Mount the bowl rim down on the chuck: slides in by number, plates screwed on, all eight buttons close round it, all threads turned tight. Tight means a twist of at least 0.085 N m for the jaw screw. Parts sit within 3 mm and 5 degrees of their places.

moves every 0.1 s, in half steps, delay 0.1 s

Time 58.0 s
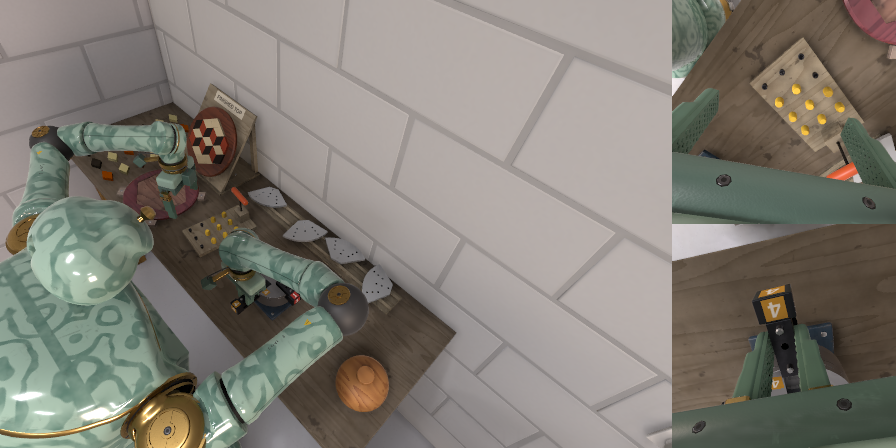C549 R465728376499600500426499567020e520654332 L414705439499600500524500597110e343663440

R495494496502498499500
R490494493502498499500
R491494495
R498494497500498500500
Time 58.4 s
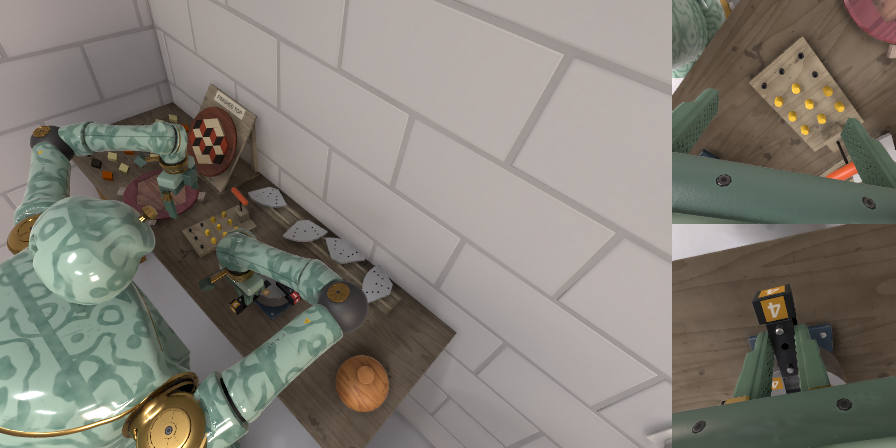C549 R464727375500600500425500566020e519653332 L414705439499600500524500597110e343663440

hold
hold
R499498498
hold
R500498500
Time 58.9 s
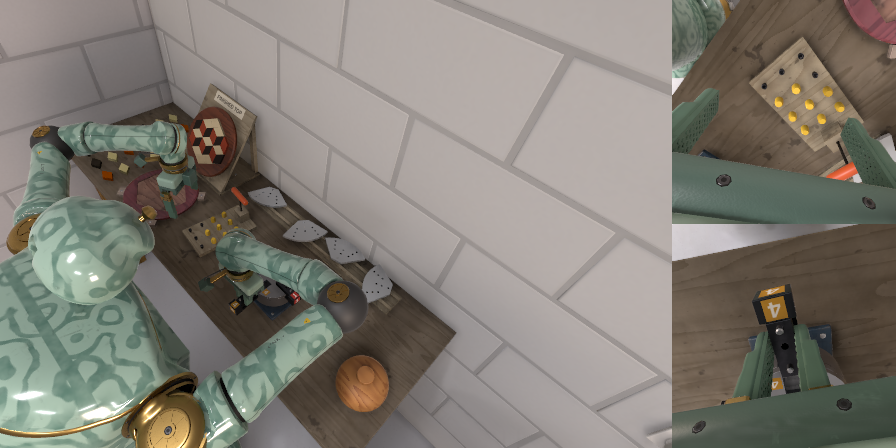C549 R464727375500600500424500565020e519653332 L414705439499600500524500597110e343663440

R501498502
R502500503
R504500502
R504500502
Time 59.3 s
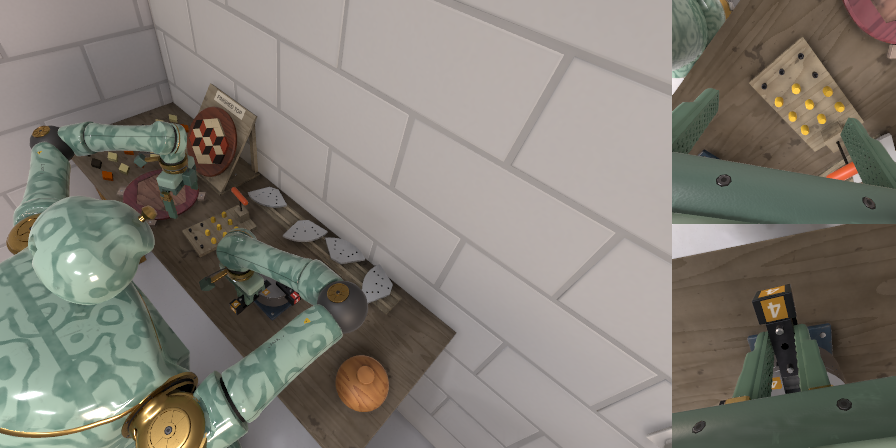C549 R464728376500600500424500565020e519653332 L414705439499600500524500597110e343663440

R503500500500502500500
hold
R503502500
R504502499
R506502501
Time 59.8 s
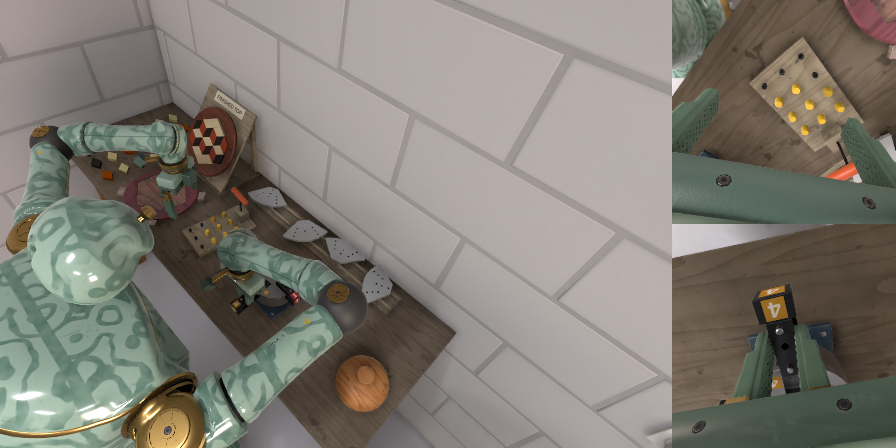C549 R464728376500600500425500566020e519653332 L414705439499600500524500597110e343663440

R507502502500504500500
R508500504
R508500504500504500500
hold
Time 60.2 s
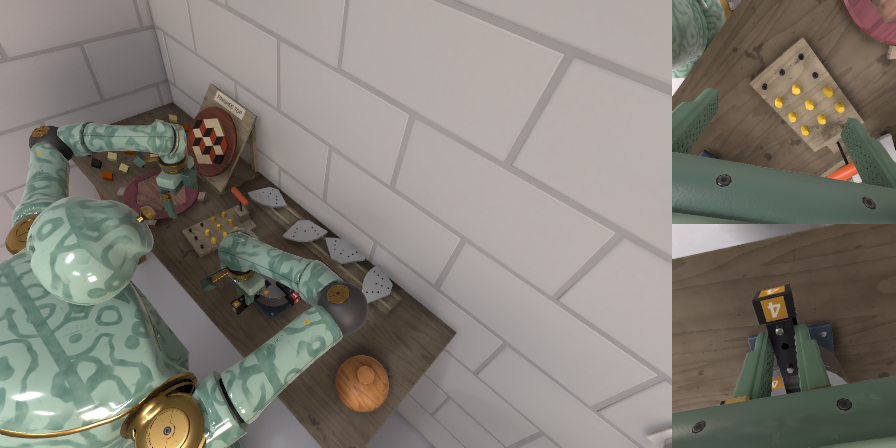C549 R464728376499600500425499566020e519654332 L413705439500600500524500597110e343663440

R508500504500504497500
hold
hold
R504498502502500499500
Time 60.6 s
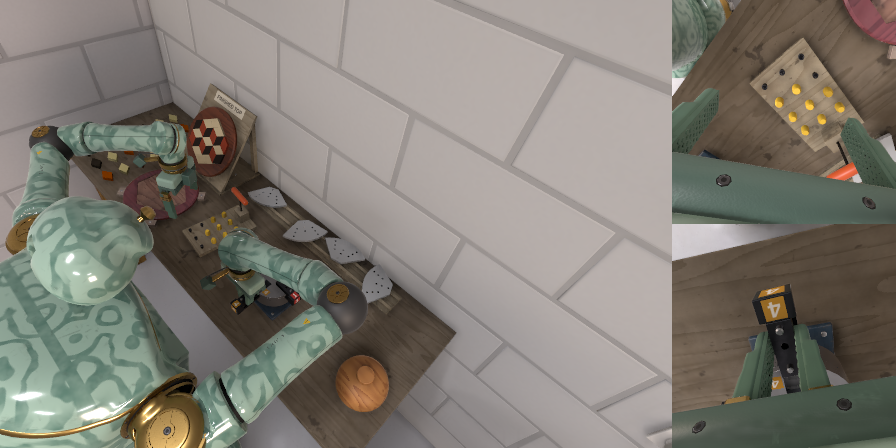C549 R464728376499600500426500567020e519653332 L413705439500600500524500597110e343663440

R500496497
R496494495502498499500
R492494493
R492494496500498500500
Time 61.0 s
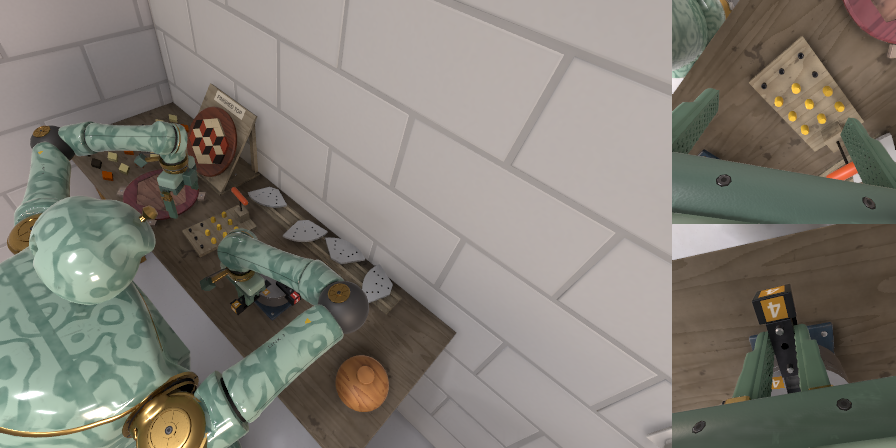C549 R464727376500600500425499566020e519653332 L414705439499600500524500597110e343663440

hold
hold
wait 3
R500498497
R499498496
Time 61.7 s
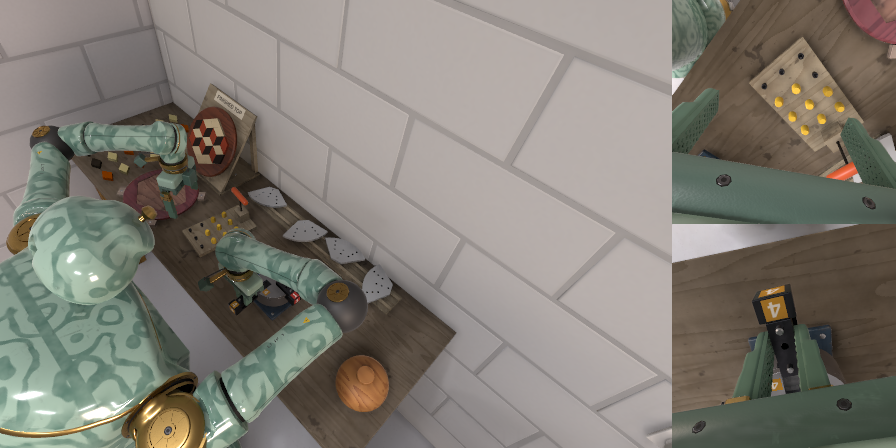C549 R463727375500600500425500566020e519653332 L414705439499600500524500597110e343663440

hold
hold
hold
R502494503
R505494506
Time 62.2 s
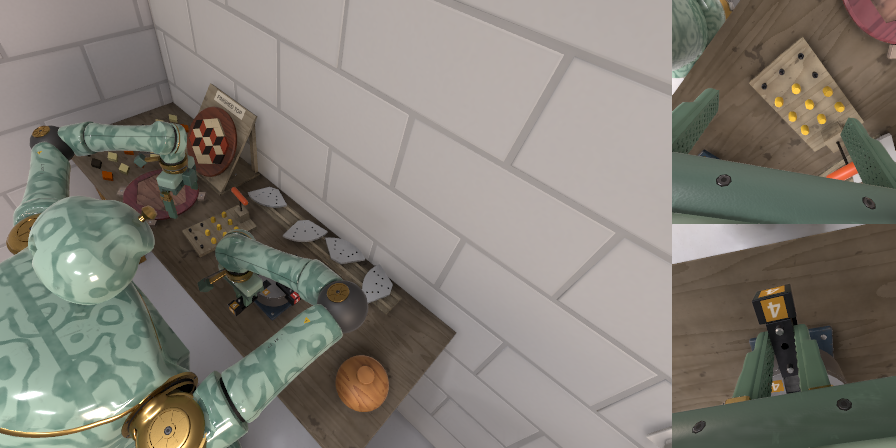C549 R463727375500600500425500566020e519653332 L414705439499600500524500597110e343663440

R504496505
R504498502
hold
R504500502
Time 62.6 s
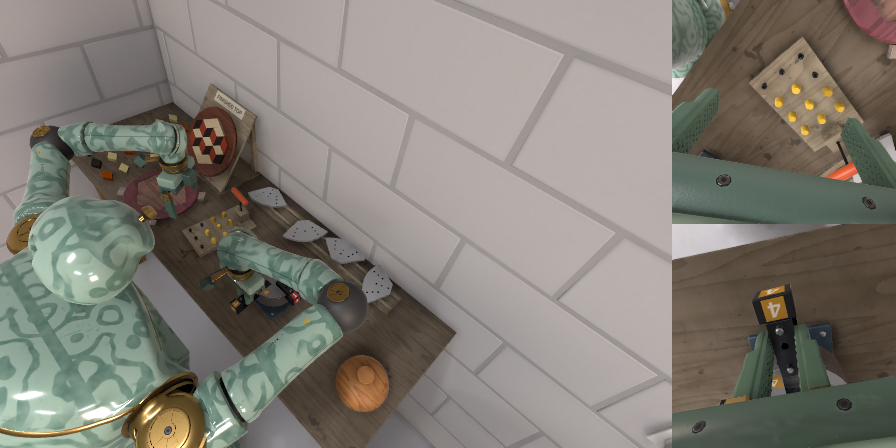C549 R464727376499600500425499566020e519653332 L414705439499600500524500597110e343663440

R504502502
R506502501
hold
R504498502500502497500
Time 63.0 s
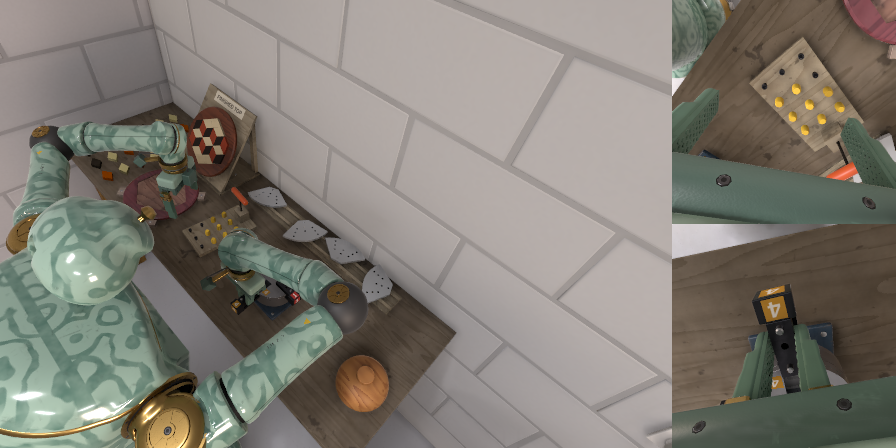C549 R465728376499600500425499566020e519653332 L414705439499600500524500597110e343663440

R503496500500504500500
R501496502500504500500
R503496500
hold
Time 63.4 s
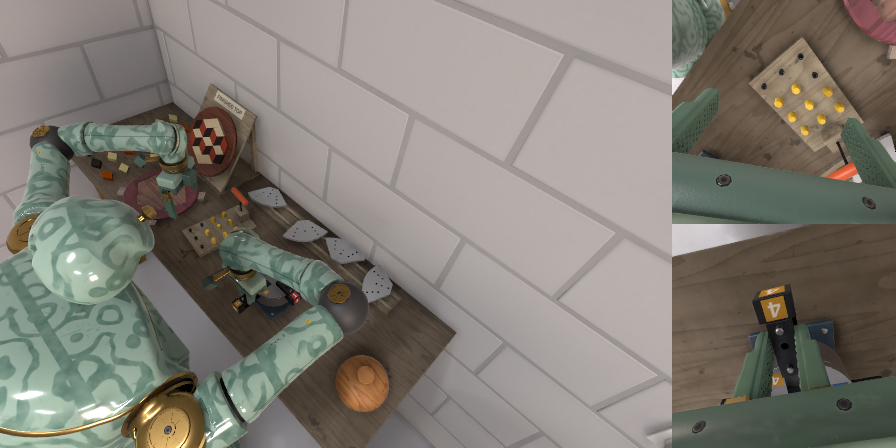C549 R465728377500600500426500567020e519653332 L414705439499600500524500597110e343663440

R502496499500502500500
hold
R503496500
R509496511500502500500
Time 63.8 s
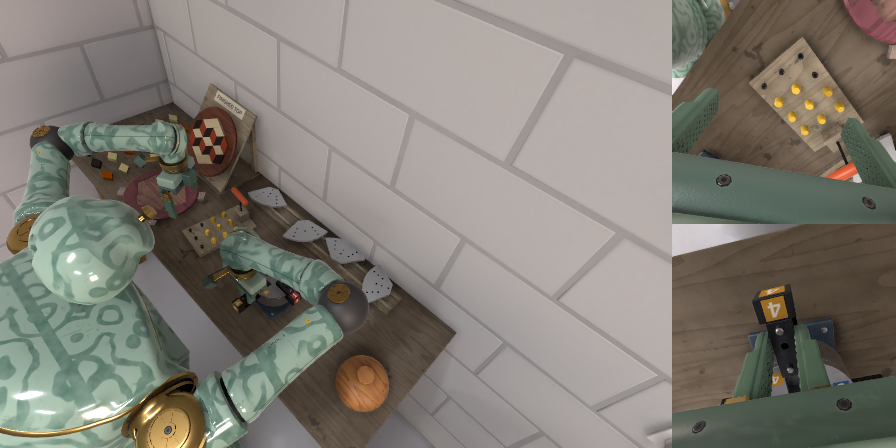C549 R465728377499600500427499568020e519653332 L414705439499600500524500597110e343663440

R516498521500506500500
R522498526
R525496526
R521496521
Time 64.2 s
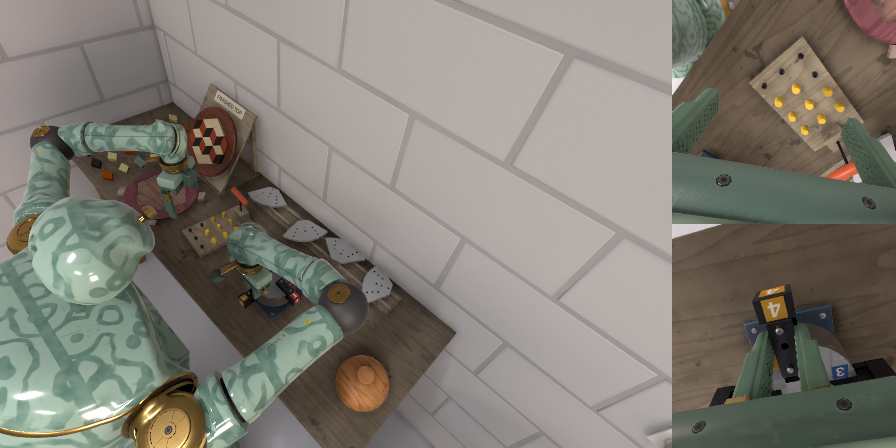C549 R470728381500600500428500570020e519654332 L414705439499600500524500597110e343663440

R514496515
hold
R501496502
hold
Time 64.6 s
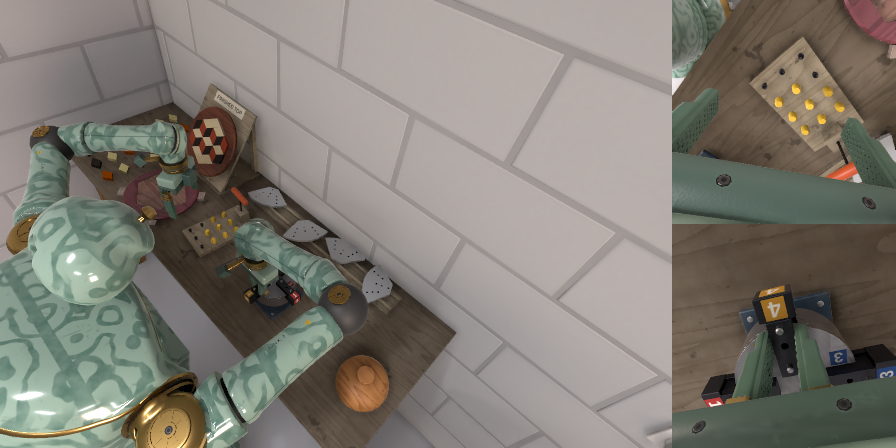C549 R472728384499600500428500570020e520655332 L414705439499600500524500597110e343663440

hold
R501500502502500499514
R500498500
R499486498499500498500
R499472498
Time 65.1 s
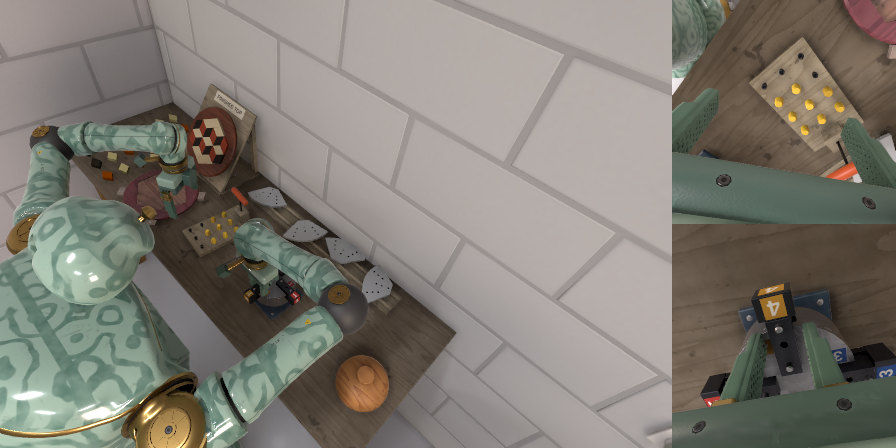C549 R472727384500600500428500570034e520654332 L414705439499600500524500597110e343663440

R499458498500500500500
R499450498
R499456498e500478493
R499468498
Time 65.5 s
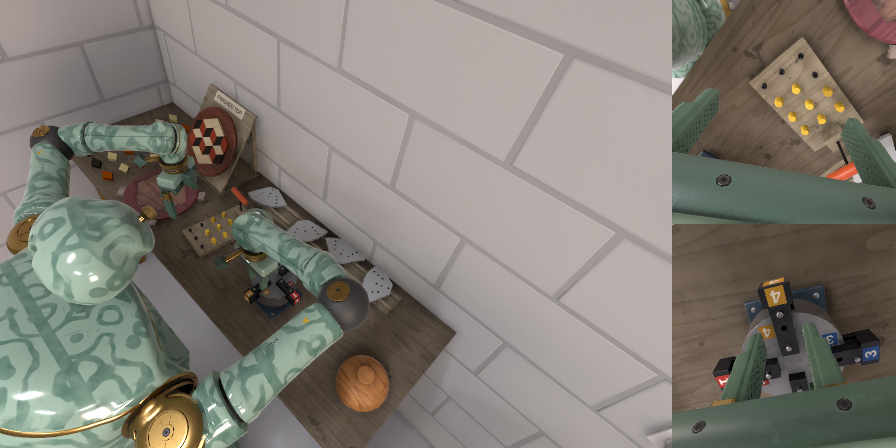C549 R472718384500600500428500570034e519649331 L414705439499600500524500597110e343663440

R500484500
R500494500
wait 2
B501499501
B505498504
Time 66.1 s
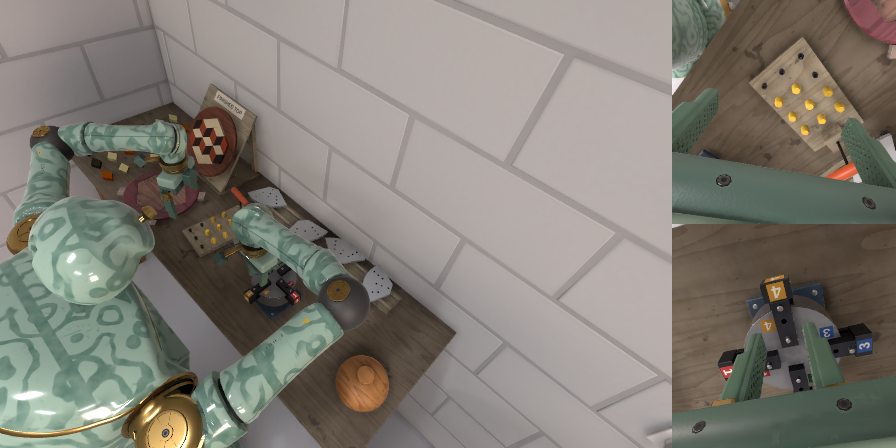C549 R472715384500600500428500570034e519647330 L414705439499600500524500597110e343663440

B510496509
B514493513
B518491516
B521490518
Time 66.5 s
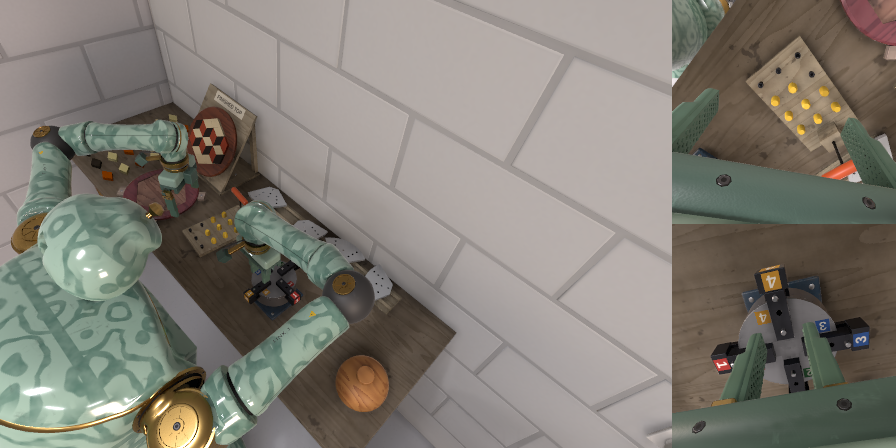C549 R474715387500600500427500568034e522647335 L414705441500600500521500598110e344663440

B522490519
B522490520
B520490519
B518491516
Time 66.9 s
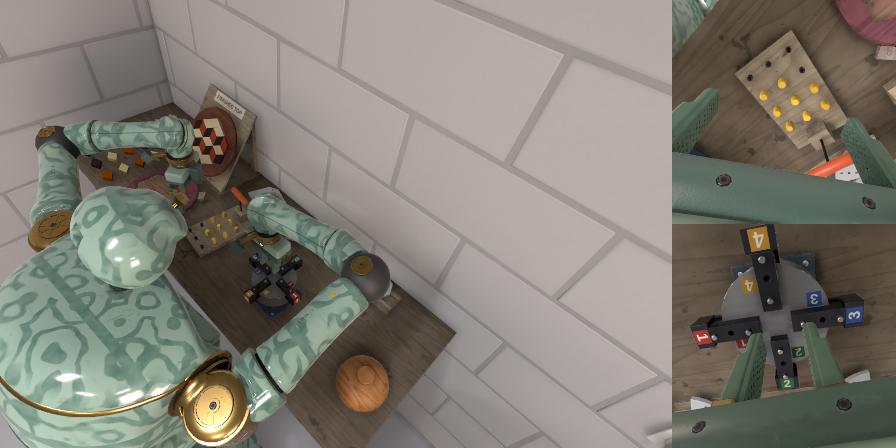C549 R479715395500600500423500564034e530647345 L417705445499600500516500599110e346663440

B514493513
B510495509
B505498504
hold
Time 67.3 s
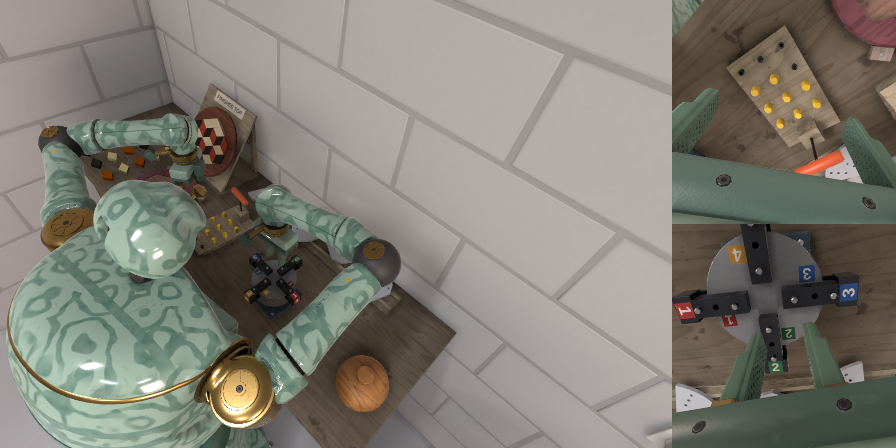C549 R482715401500600499420500561034e535647353 L418705448499600500512500599110e347663440

hold
hold
hold
R513496490 L517502499500498500496
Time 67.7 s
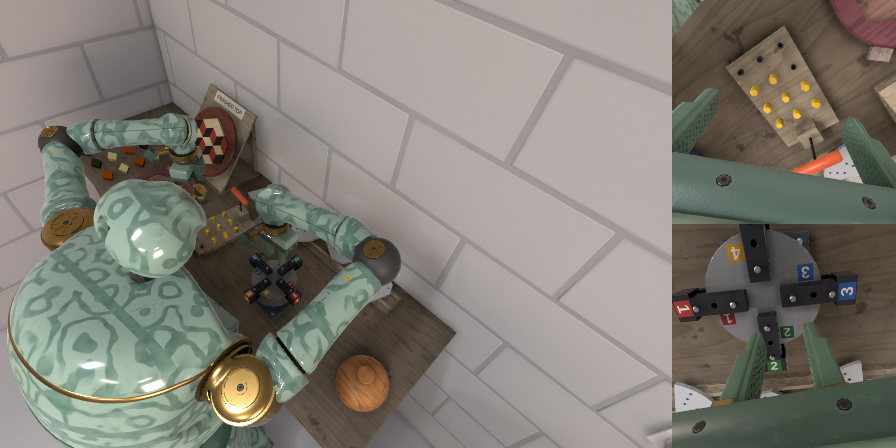C549 R482715401500600500420500561034e535647353 L418705448499600500512500599110e347663440

R527490476 L537504502500496500500
R546486462 L562506502500494500500
R561482451 L584508504500492500500
R573478441 L599512504502490499500
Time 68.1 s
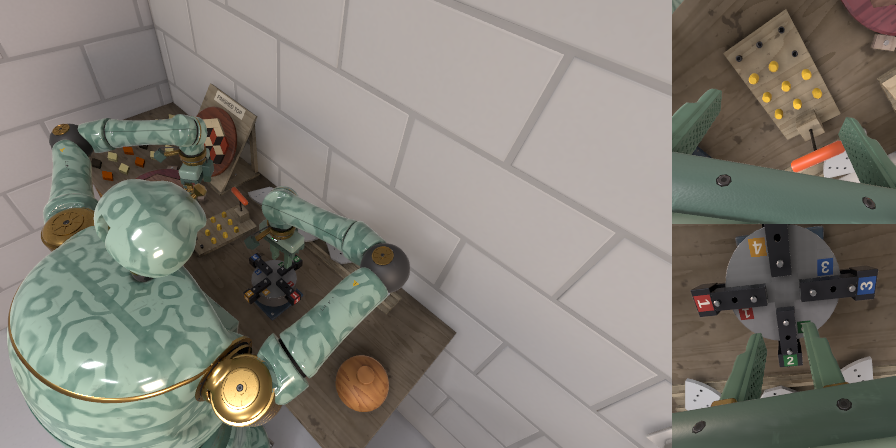C549 R488714396500600500420500560034e540646348 L425706449499600500509500600106e355663444

R581476435 L610514506502488499500
R586474431 L615514505502488499500
R587474430 L618514505502488499500
R585476430 L615514505502488499500
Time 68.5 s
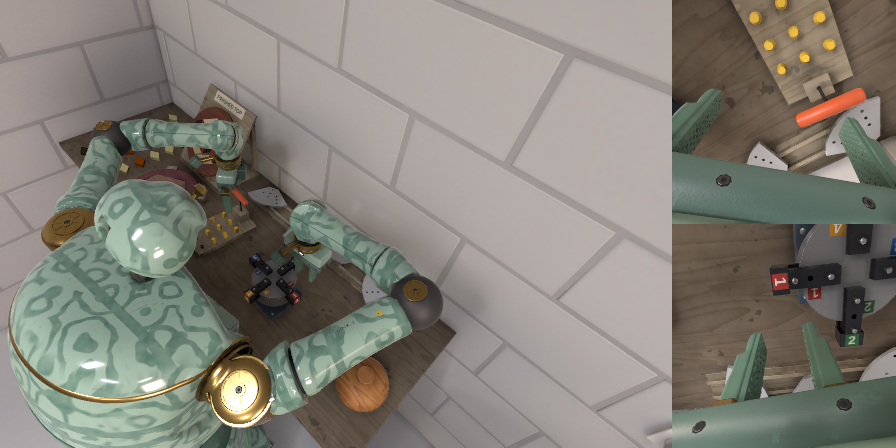C549 R505709383500600500420499560034e551644328 L449709450499600499501501600106e377662450

R585478430 L616514506502488499500
R584480432 L615518508502488499500
R580486436 L612526507503488498500
R568496445 L608540505502488496500
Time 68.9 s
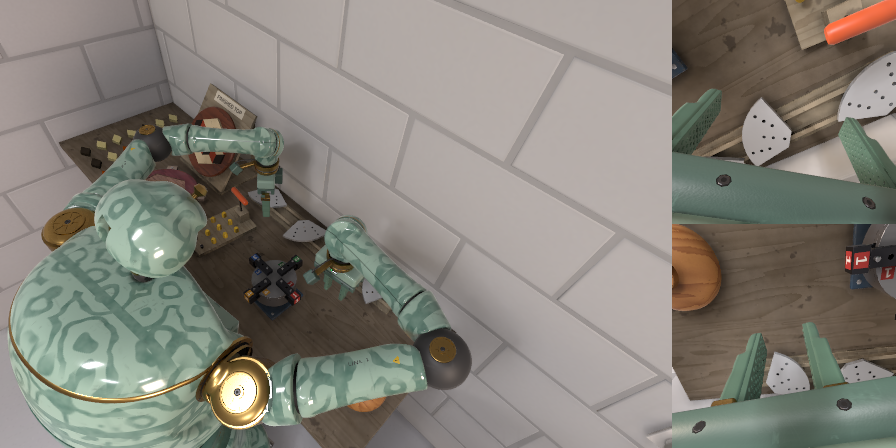C549 R523704369499600500420499560034e558646304 L474712452498600499492501600106e402663448

R551504458 L600552506502490496500
R532510476 L585568505502492499500
R514514489 L564580504502492499500
R504510495 L540578502
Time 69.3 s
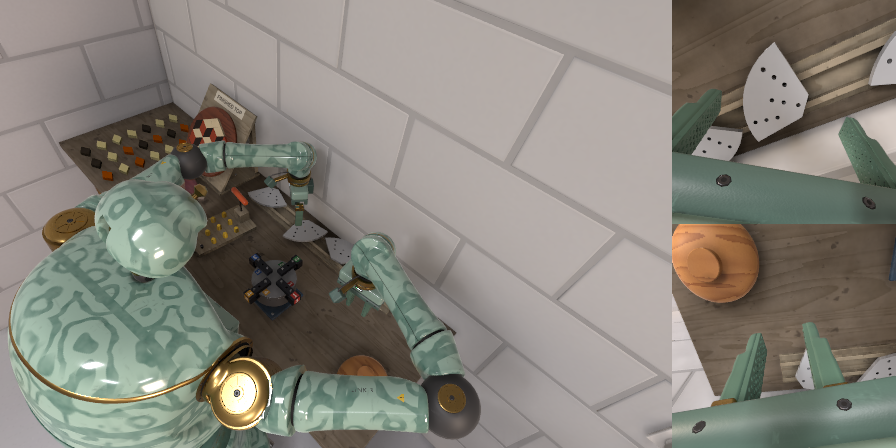C549 R535705360500600500420500560034e558650291 L495724453499600499484501599106e425670440

L517566502
L504548502
L501532502
R500500500 L500514500502500499500
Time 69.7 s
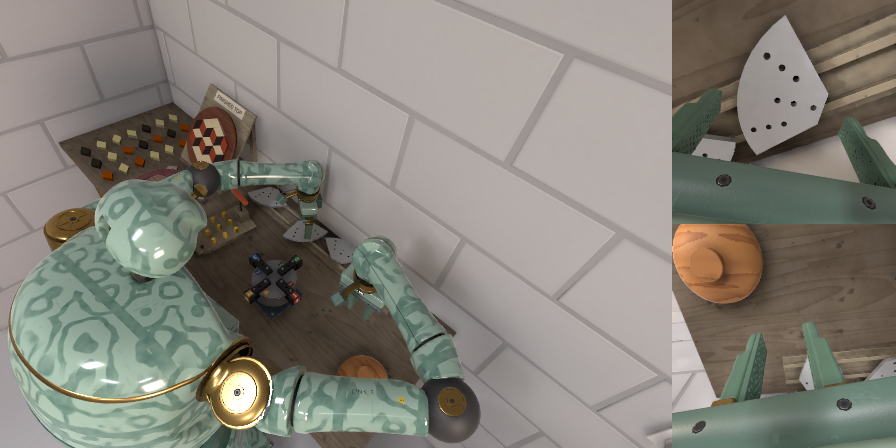C549 R536706359500600500420500561034e558651290 L501738453499600499481501598106e431678434

L500502500
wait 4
L499498498
hold
hold
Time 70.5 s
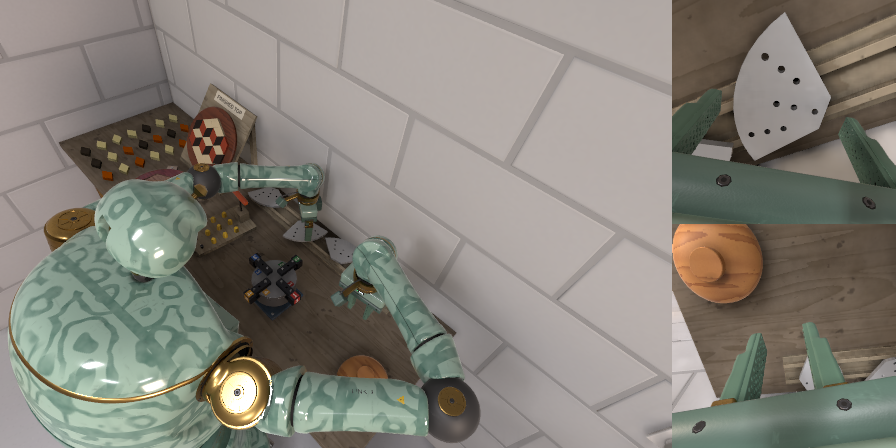C549 R536706359500600499420500561034e558651290 L501740453500600500481500598106e431679434

L499512498
L499524496499500498500
L499526496
L499520496
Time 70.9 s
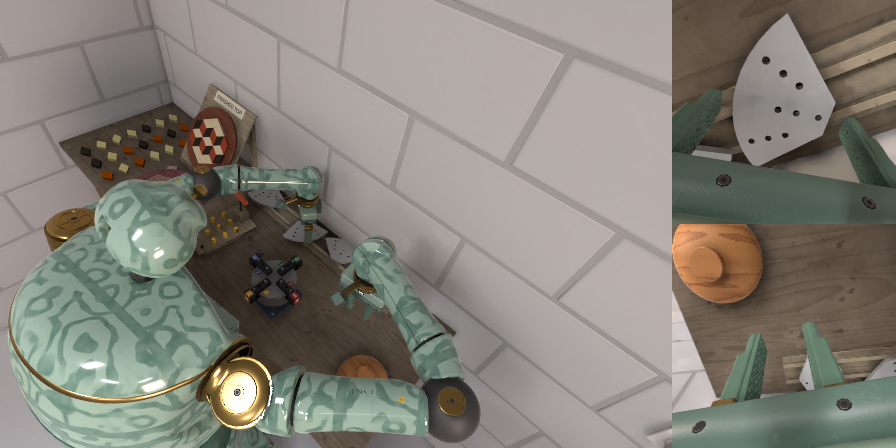C549 R536706359500600499420500561034e558651290 L501744453500600499481501598106e431681434

L500510497
hold
hold
L499500498500500500460
L499500498500500500460
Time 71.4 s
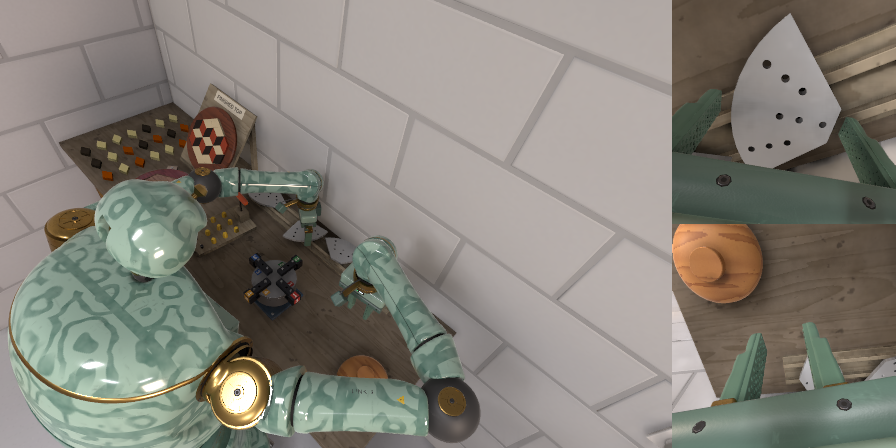C549 R536706359500600499420500561034e558651290 L501746453500600499481501598106e431682433

L498500501500500500460
L498498501500500500490
L500498500500500500490
L499498498500500500490
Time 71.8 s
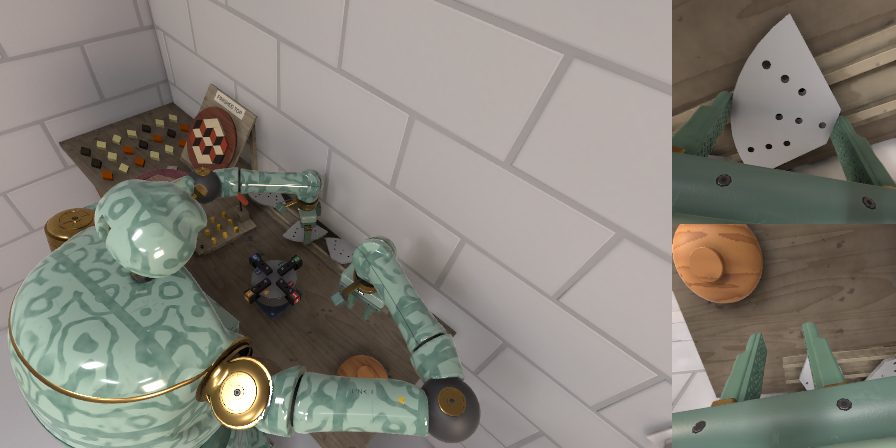C549 R536706359500600499420500561034e558651290 L501746453500600499481501598087e431683433

hold
hold
hold
L500480500
L500458497500498500500
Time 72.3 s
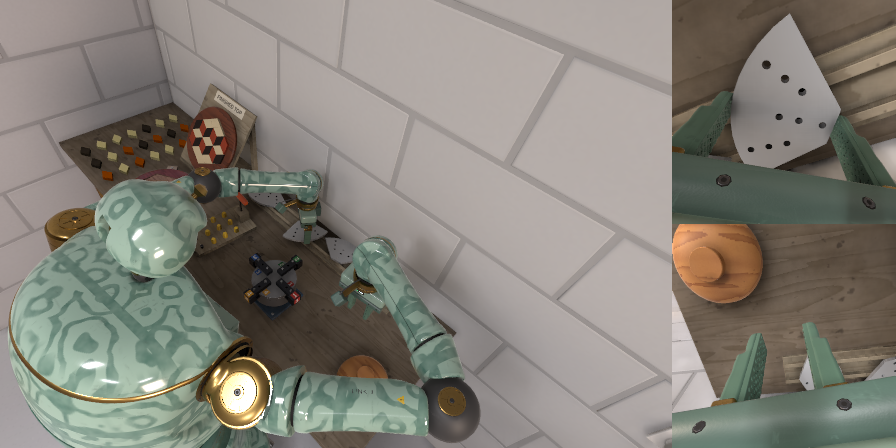C549 R536706359500600499420500561034e558651290 L501746452500600499481501598087e431683433

L499430486500496500500
L495414471500492500500
L491410446500486500500
L491416419499480498500
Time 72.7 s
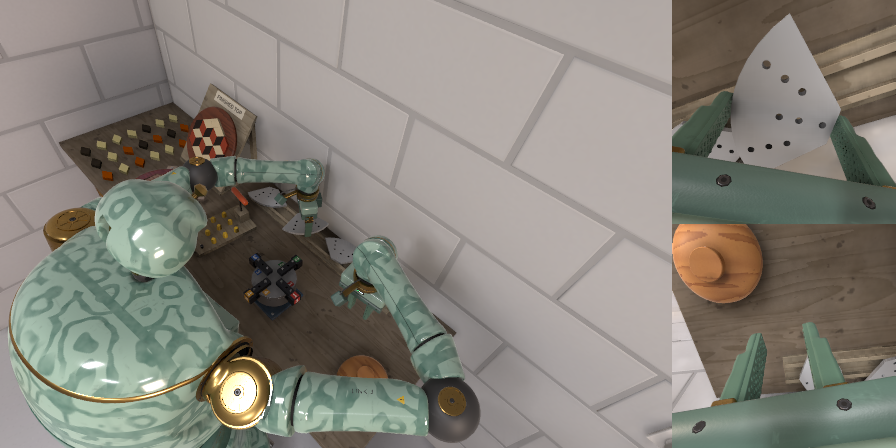C549 R536706359500600499420500561034e558651290 L500731448501600500477500597087e429676436

L489430400498476501500
L486446390498474501500
L485462383498472501500
L486472380498470501500
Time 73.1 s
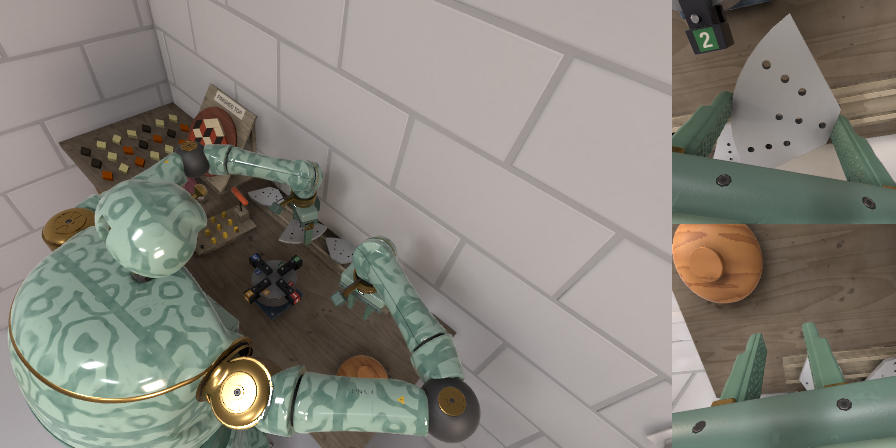C549 R536706359500600499420500561034e558651290 L498717427501600500460500592087e426665439

L486478377498470501500
L486484377498470501500
L486492377498470501500
L485502383498472501500
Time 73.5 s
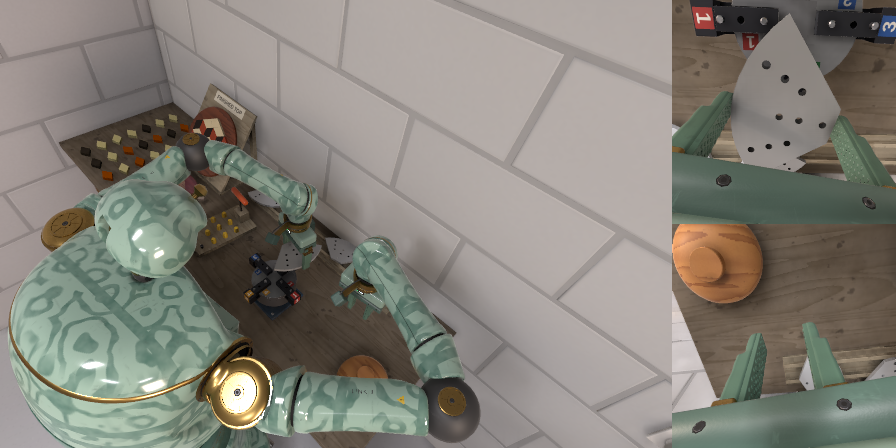C549 R536706359500600499420500561034e558651291 L495713401500600500441500580087e430656435

L490518405497478500500
L492532433499484498500
L494534462
L496526485498496501500
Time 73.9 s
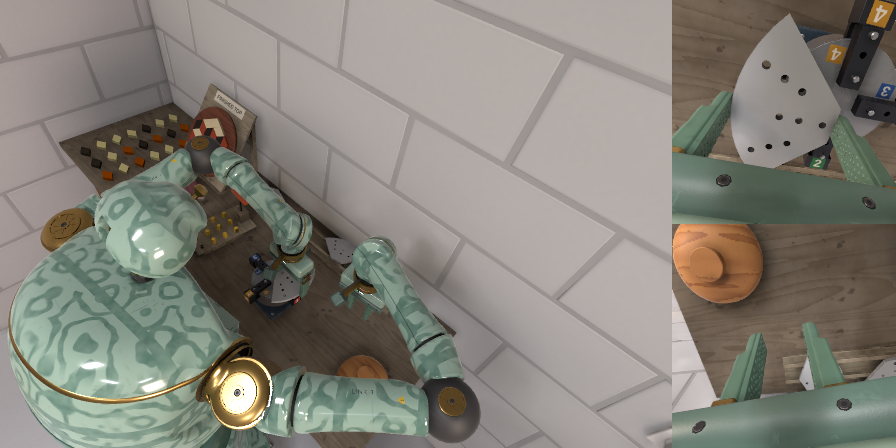C549 R536706359500600499420500561034e558651291 L493718383500600500429500571087e437653429

L499512496
L500502500500500500500
hold
hold
L499504498
